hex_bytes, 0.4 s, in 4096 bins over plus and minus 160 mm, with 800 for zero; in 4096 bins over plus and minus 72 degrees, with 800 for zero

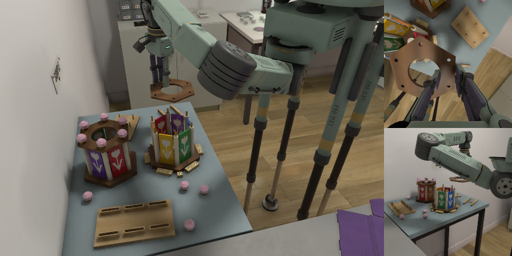R -100 419 850, 0 100 1, -63 -1 78, 31. Base. Camera 617, 0 59 81, 100 1 0

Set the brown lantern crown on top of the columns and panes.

A784FA6498027FC790FFF800800800
